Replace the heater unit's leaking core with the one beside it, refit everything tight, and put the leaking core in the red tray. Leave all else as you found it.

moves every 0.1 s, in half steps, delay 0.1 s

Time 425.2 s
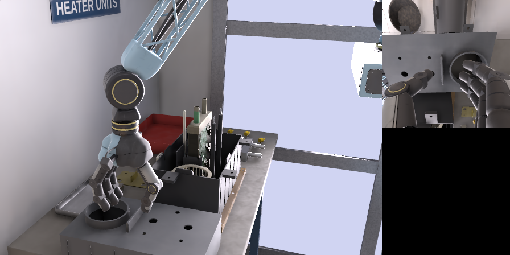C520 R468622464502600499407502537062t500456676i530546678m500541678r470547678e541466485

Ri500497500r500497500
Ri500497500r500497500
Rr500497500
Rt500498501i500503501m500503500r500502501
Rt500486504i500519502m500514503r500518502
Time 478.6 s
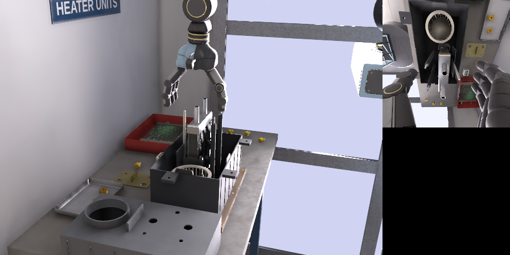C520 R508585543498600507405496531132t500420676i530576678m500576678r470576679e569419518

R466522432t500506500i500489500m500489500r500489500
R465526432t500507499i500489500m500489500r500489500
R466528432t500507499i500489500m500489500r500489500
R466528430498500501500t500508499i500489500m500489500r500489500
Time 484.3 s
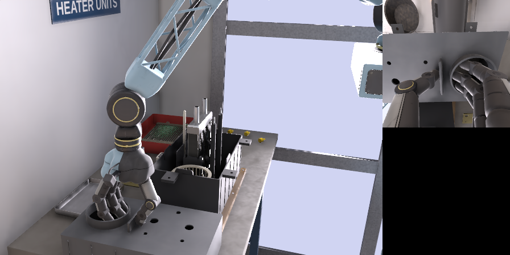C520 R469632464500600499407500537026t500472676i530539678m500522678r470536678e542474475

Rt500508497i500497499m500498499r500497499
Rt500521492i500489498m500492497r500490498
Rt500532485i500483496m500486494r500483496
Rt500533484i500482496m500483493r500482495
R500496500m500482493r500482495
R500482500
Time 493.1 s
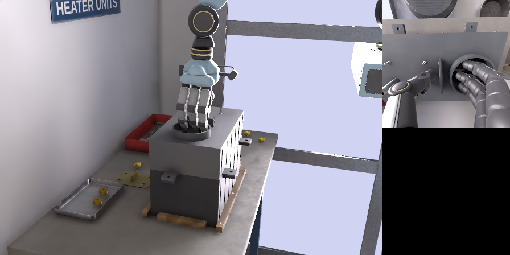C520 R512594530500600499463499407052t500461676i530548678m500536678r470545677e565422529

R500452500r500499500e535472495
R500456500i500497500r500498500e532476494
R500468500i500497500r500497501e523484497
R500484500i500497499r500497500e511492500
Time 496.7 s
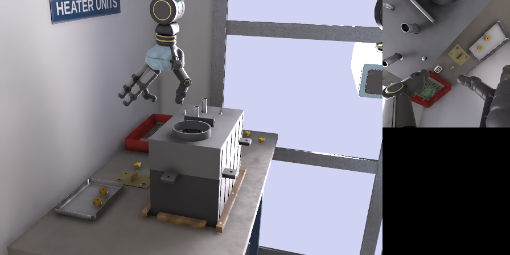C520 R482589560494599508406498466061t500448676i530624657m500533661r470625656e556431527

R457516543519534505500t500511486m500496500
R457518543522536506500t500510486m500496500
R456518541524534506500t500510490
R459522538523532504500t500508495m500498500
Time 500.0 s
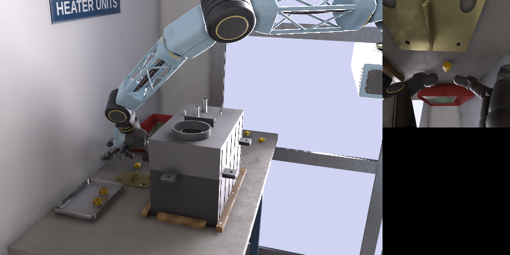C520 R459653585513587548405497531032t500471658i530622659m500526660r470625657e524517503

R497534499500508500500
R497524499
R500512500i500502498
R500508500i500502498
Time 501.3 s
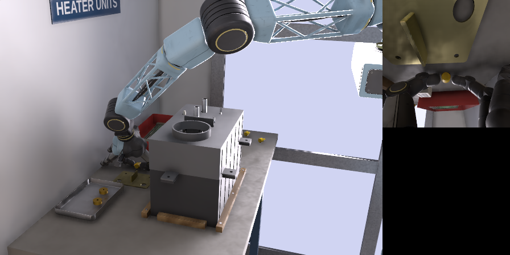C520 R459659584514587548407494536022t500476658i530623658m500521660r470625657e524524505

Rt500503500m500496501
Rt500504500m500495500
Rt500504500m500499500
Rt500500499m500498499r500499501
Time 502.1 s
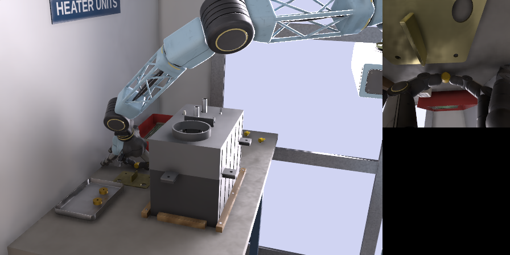C520 R458659584513587548407494536014t500479658i530621660m500516660r470619661e524524505

R503492501i500489508r500492506
R504484500i500490508r500492505
R505476502r500492505e499490498
R504470500r500492505
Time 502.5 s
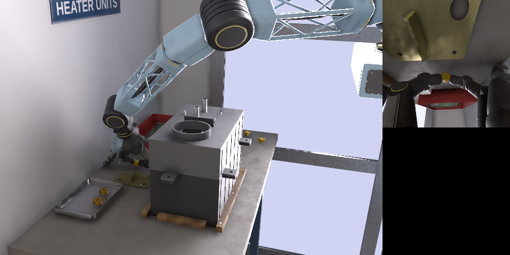C520 R458656584514587548407495536013t500479657i530611668m500516660r470609668e524522505

R502472499t500505498i500498501m500492497r500492505
Rt500503499m500495498r500492505
R501496502t500502499i500502499m500496498r500494503
Ri500506496r500498501
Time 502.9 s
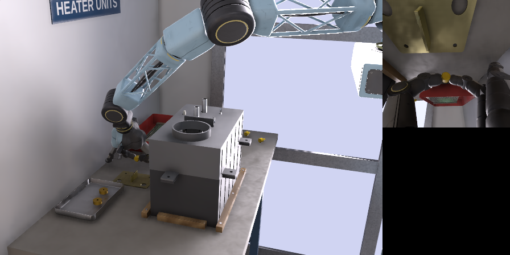C520 R459652584515587548407497536014t500479658i530604673m500516660r470600674e524519503

Rr500501499
R500498500i500506496m500495498r500503498
R500486500
R500466500
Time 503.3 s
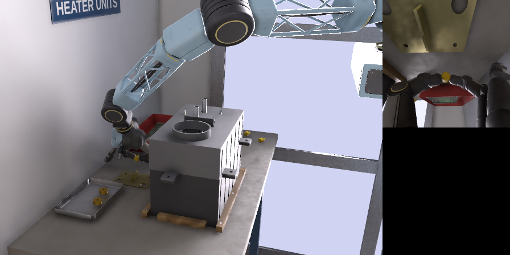C520 R459652584516587548407497536014t500479658i530610669m500516660r470600673e524519504

R501432497500498500500
R502406495498496501500
R504388488496488500500t500503499r500501500
R507384480492482501500e523378476
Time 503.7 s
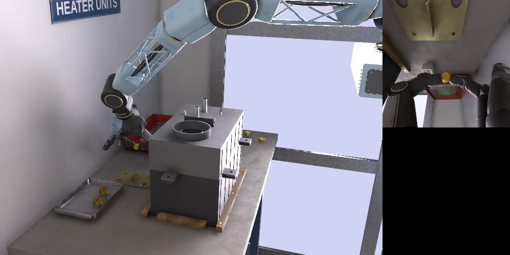C520 R459638584514587547406496534014t500479658i530612668m500516660r470601673e525508501

R510384466488470503500i500499501m500494497r500498501e533372463
R513390456484462502500t500504498i500498501m500493496r500495502e541374462
R515400447481454501500t500505498i500497502m500492496r500495503e545376473
R517414446478450498500i500497502m500491496r500496502e546378497
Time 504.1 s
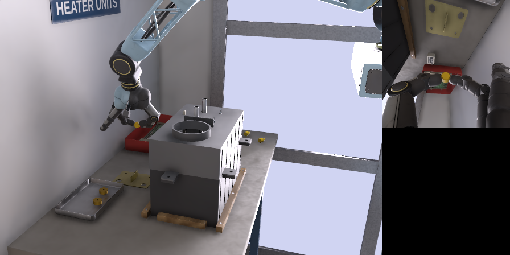C520 R460615576502591541401496512014t500479658i530610669m500516660r470599674e531482495

R518428443475446497500t500506497i500496503m500490495e544380525
R518440443474444495500i500497502r500498501
R520450441476444492500i500499500
R519452434474438489500t500506497i500501499r500499500
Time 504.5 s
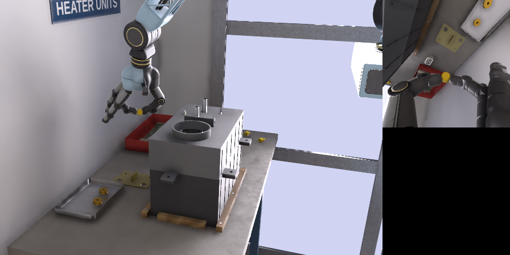C520 R464601564490597524403497474013t500479658i530606672m500516660r470596676e540458499

R522456425470430484500i500499500
R524460419470424479500i500496502r500499500
R523466418471424477500e515468570
R523472416476424473500i500495503
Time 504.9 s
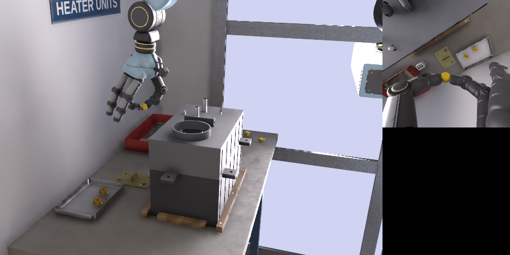C520 R468592548494600502427497432013t500479658i530604672m500516660r470594676e548441516

R523478416479424469500i500495502
R521482418484424465500
R522486420488424464500
R523490416494424464500i500496502e472544466
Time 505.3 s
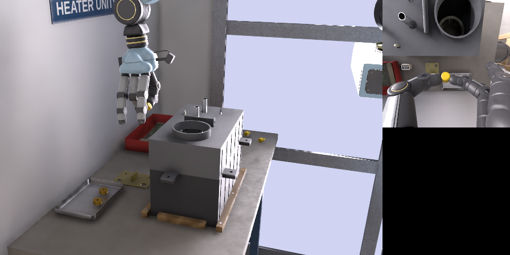C520 R473587530517598492472497404013t500479658i530598675m500516660r470594676e547441522

R522492414499424464500e473548448
R524494415503424464500e473554433
R523498416508424465500
R523504416515424466500
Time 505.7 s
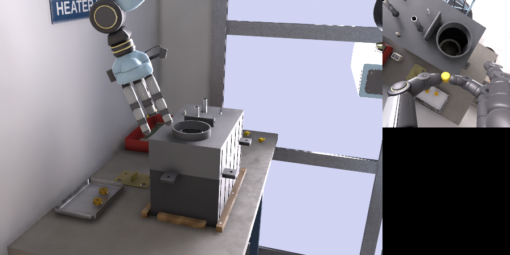C520 R479585514540591506524496403013t500479658i530595677m500516660r470594676e543449513

R524512413520424469500
R524522413523424471500
R523530416526424474500
R521550417529426480500
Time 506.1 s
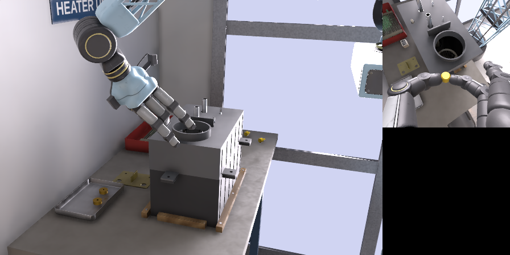C520 R484588498545580540570496429013t500479658i530594677m500516660r470594676e541460494

R522570420528430485500e525574372
R518590437523444489500
R512598459517462495500
R504584483508480499500
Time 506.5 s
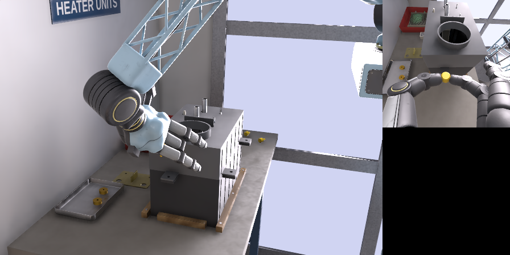C520 R487602484529566569593496464013t500479658i530594677m500516660r470594676e544474471

R502558495
R500526500501498502500
R500512500t500504498m500493497
Rt500503499i500501499m500496499r500501500
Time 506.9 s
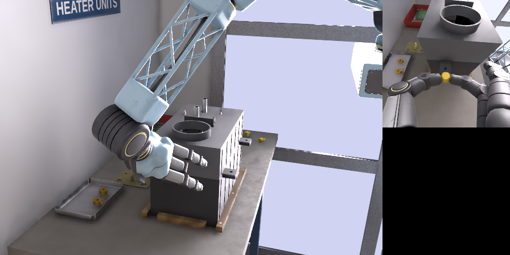C520 R488612483525564572595497470013t500479658i530594677m500516660r470594676e544484466

Ri500504498r500504499
Ri500506497m500495498r500505498
Rr500505498
R501498502i500504498r500504498
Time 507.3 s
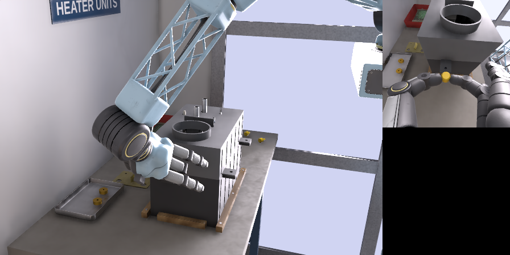C520 R488612483525565572595497470014t500479658i530599675m500516661r470598675e544484465

R504500509504500499500
R507502519509500496500
R511504532515500494500
R514506542521500494500
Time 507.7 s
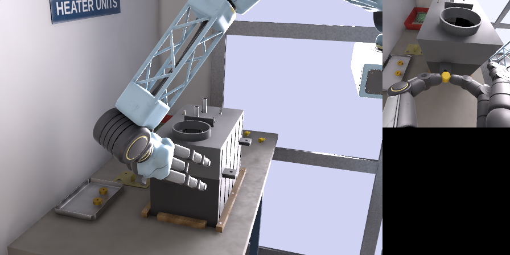C520 R488612485526561575595497470014t500479658i530601673m500516661r470602673e544485465

R514512542521500494500
R512518530517500495500i500501499m500494497
R505520517m500495497
R503522507
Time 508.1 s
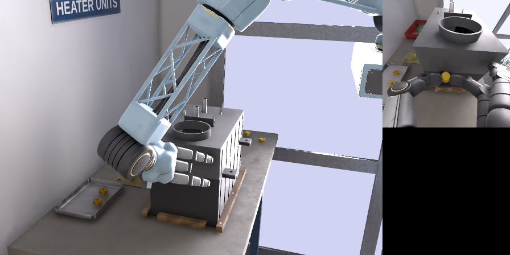C520 R491615492528550582595497469014t500479658i530602673m500516661r470602673e543492463

R501522502r500501499
R501524502
R500520500
R500516500
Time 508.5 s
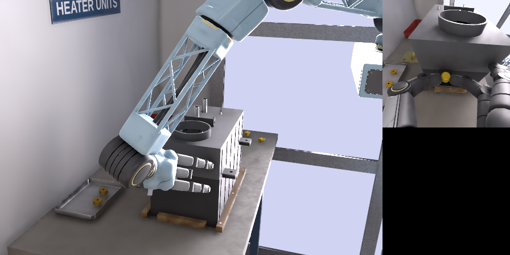C520 R491619493528550582595497469014t500479658i530602672m500516660r470602672e542496463

R502510499
hold
Ri500499501m500494497r500499501
Rt500504498i500497502m500493496r500496502
Rt500505498i500495503m500492496r500495503
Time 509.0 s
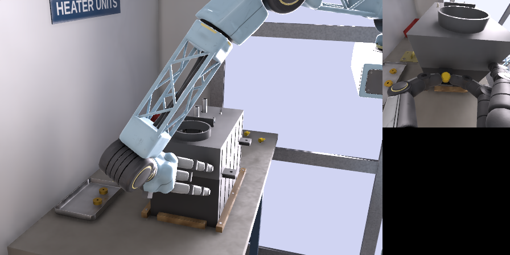C520 R491621493528550582595497469014t500479658i530602672m500516660r470603672e542498463

Rt500503499i500498501m500495498r500498501
Rt500501500i500502499m500499500r500503499
Rt500499500m500501500r500504498
Ri500503498
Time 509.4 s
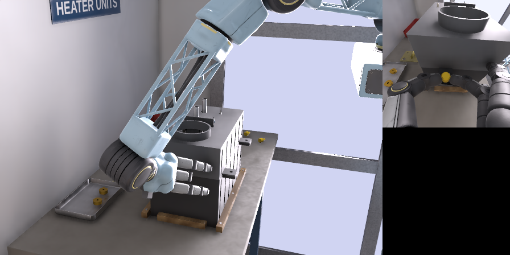C520 R491621493528550582595497469014t500479658i530599674m500517661r470600674e542498463

Rt500498500m500501500
Rt500498500
Rt500494500m500505499
Rt500490501i500511494m500508499r500511493
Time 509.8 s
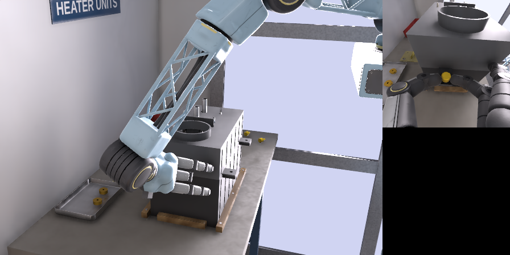C520 R491621493528550582595497469017t500478657i530602672m500518661r470603673e542498463

Rt500490501i500516490r500516490
Rt500491501i500517489m500504500r500516489
Ri500512491m500501500r500511491
Rt500495502i500507494r500507494
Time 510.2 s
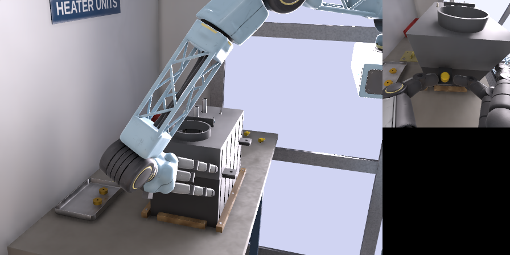C520 R491621493528550582595497469032t500471657i530617664m500526660r470617664e542498463

R499494503502500499500t500502501i500504497
R499482503t500505500i500502498
R493476505r500501499
R481474512499500503500
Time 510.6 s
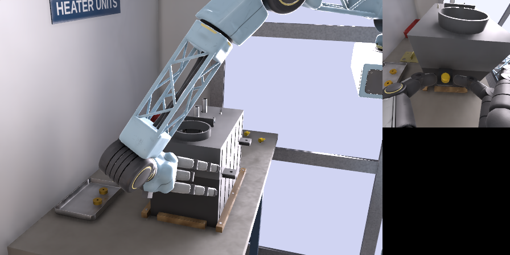C520 R491620493528549582595497469034t500469658i530623658m500526660r470624658e542498463

R472484517500500504500
R472494515
R482506509501500502500
R489514504
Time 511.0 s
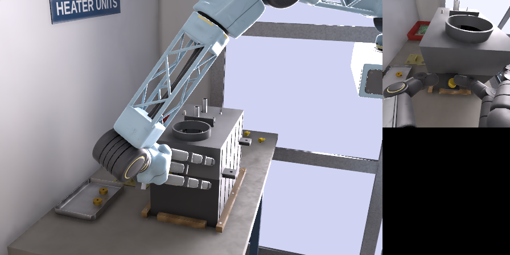C520 R487617496527550582595499469031t500472658i530625657m500526660r470624657e541496465

R497516503e503518490
R501516502e503512492
R500518500
Rm500499502
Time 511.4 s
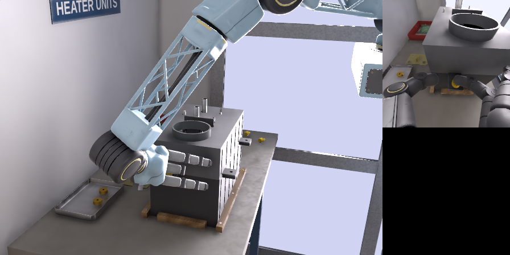C520 R485618496527550582595499469031t500472658i530625657m500526659r470624657e541499464

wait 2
Rm500499503
R500514500t500499500m500500503
R499502496501500504500
R498484494m500500503
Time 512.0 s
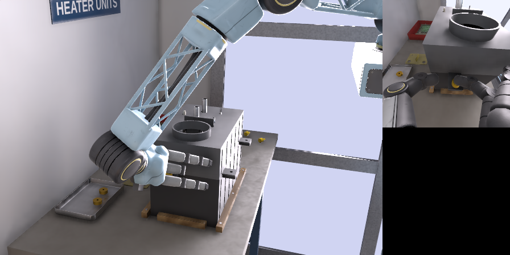C520 R485618496527550582595498469031t500472658i530625657m500526659r470624657e541498465

R497456493m500500503
R499428492501502502500m500500501
R503404503496508501500m500500499
R508392520494514502500m500500498
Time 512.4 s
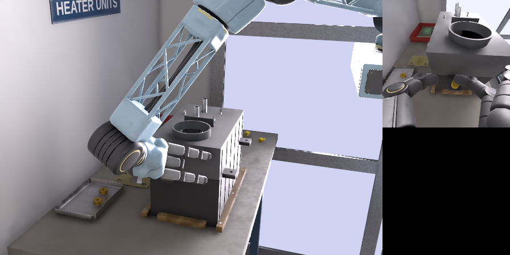C520 R485610495527550582595500469032t500471658i530625657m500527662r470624657e542492464

R517392547491526504500
R524400566487538505500
R529416585482550509500e497402589
R532432597479558513500
